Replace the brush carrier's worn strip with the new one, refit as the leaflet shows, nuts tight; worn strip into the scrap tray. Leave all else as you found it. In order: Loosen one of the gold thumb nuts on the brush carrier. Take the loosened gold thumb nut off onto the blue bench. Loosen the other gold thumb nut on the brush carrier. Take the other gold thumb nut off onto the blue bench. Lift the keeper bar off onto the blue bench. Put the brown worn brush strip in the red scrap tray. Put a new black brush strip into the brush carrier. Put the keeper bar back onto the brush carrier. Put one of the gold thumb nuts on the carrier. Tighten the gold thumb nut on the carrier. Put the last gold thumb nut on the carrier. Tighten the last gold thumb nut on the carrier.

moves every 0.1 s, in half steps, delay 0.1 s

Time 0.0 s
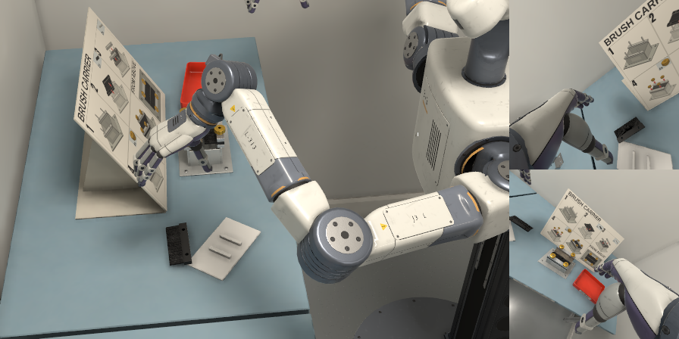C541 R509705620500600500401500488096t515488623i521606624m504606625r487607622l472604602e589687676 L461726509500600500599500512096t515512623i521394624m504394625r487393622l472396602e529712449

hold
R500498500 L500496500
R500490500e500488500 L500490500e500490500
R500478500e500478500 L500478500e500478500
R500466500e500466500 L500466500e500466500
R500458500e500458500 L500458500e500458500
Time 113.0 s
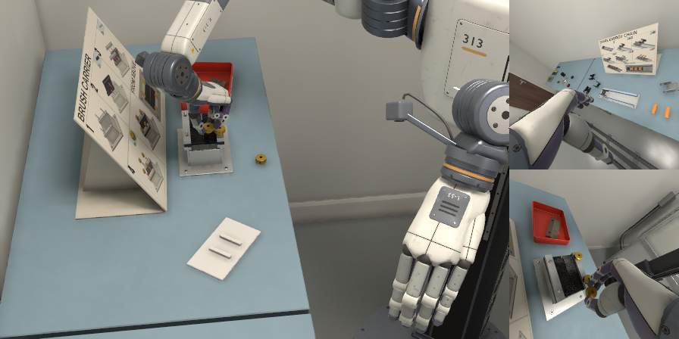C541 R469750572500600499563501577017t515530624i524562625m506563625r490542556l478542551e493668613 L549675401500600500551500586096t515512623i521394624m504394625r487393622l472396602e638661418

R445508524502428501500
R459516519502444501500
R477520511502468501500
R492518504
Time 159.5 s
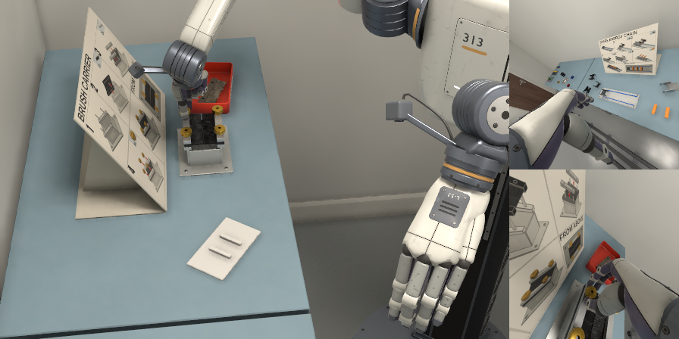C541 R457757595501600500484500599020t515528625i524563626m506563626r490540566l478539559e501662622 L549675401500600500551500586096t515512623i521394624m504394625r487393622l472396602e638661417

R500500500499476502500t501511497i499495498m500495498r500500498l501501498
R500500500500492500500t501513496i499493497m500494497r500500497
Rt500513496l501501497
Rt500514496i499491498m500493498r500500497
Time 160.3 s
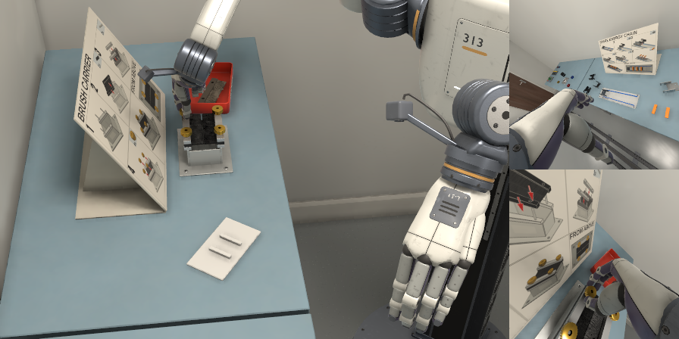C541 R456757595500600500476500597017t515530625i524562626m506562625r490540561l479540555e504660623 L549675401500600500551500586096t515512623i521394624m504394625r487393622l472396602e638662417

R500500500500594500500t502517495r500501497l500501498
R500500500500606500500l500501498
R500500500500610500500
R502498501498610499500t504517495r500501498l500501498e478518479
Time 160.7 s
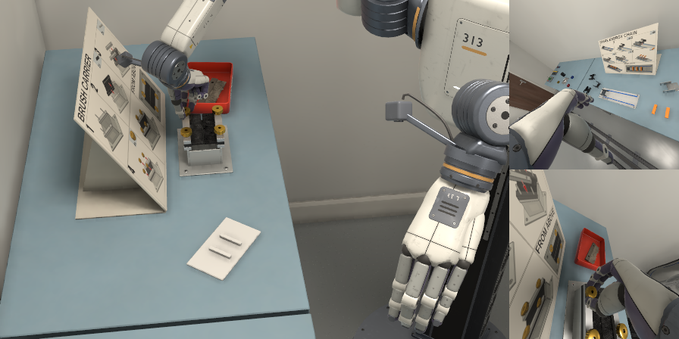C541 R456757595499600500532500595017t514530625i524561625m506562625r490541558l479541553e498665618 L549675401500600500551500586096t515512623i521394624m504394625r487393622l472396602e638661417

R502498501498610499500
R502500501500610500500
R500500500500612500500r499502499e499510502
R500500500500610500500
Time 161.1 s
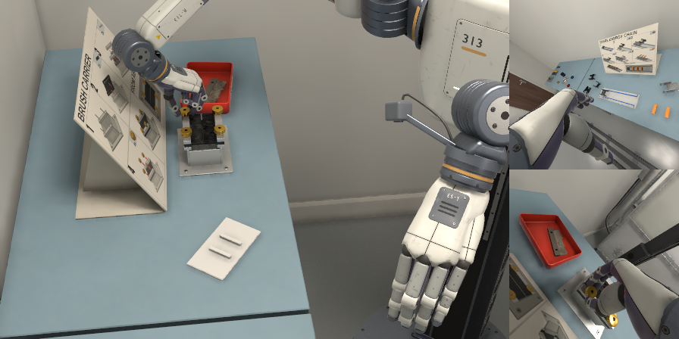C541 R456757595500600500594500534017t515530625i524561625m506562625r490542556l478542551e494668615 L549675401500600500551500586096t515512623i521394624m504394625r487393622l472396602e638662417

R502500501500612500500
R502500501500610500500e532502534
R502500501499610502500
R502500501499608502500
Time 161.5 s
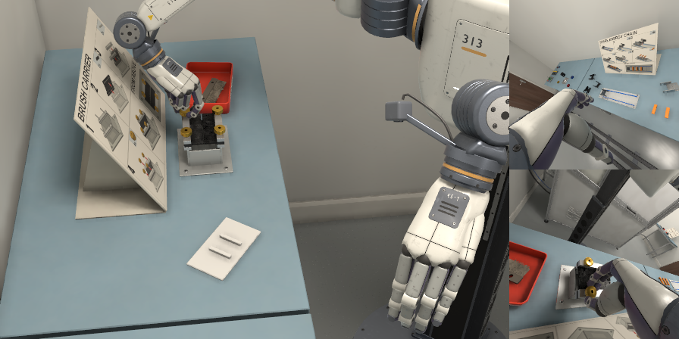C541 R456758595500600501594500465017t515530625i524562625m506562625r490543556l478542551e498669618 L549675401500600500551500586096t515512623i521394624m504394625r487393622l472396602e638662418

R502500501499610502500e566500556
R502500501499612502500
R502500501499610502500
R502500501499610502500e580480547
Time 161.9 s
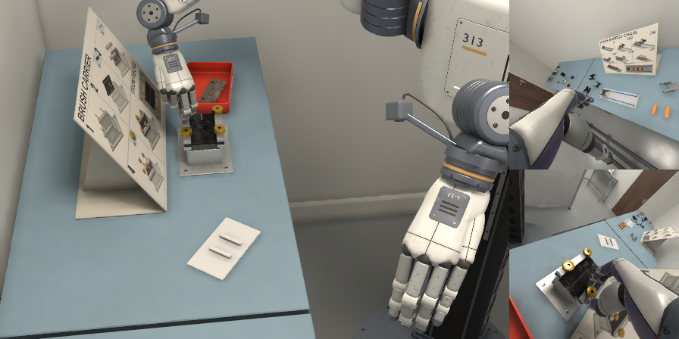C541 R456758595500600501531501405017t515530625i524562625m506562625r490543556l478542551e510668629 L549675401500600500551500586096t515512623i521394624m504394625r487393622l472396602e638661417

R503500500499612502500
R503500500499610502500
R501500498502610501500
R501500498502608501500
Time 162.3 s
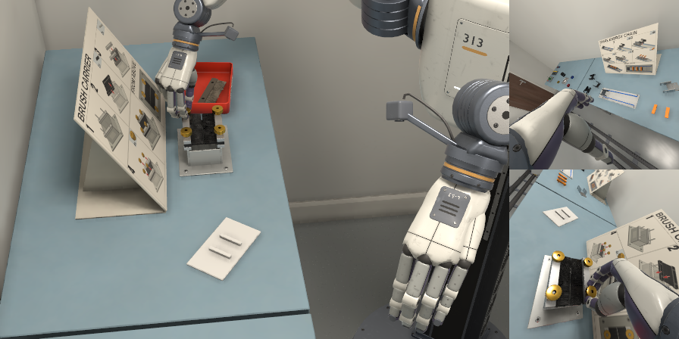C541 R456758595501600500453500412017t515530624i524562625m506562625r490543556l478542551e524661636 L549675401500600500551500586096t515512623i521394624m504394625r487393622l472396602e638662417

R500498497500606503500
R500498497500604503500
R500498497499606502500
R498500496500608500500e417448421
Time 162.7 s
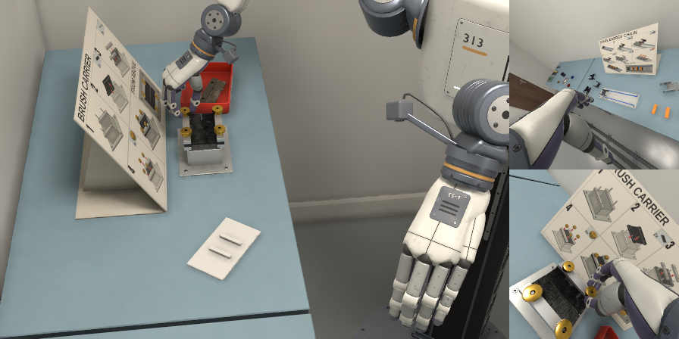C541 R456757595500600499405500468017t516530625i524562625m506562625r490543556l478542551e519643629 L549675401500600500551500586096t515512623i521394624m504394625r487393622l472396602e638662417

R498500499502608501500t502515495i499494498
R501500498503584500500t501506498i500498499m500498499
R501500498503556500500t501500500i500501500m500501500
R501500498501516498500t500497500i500503500m500503500
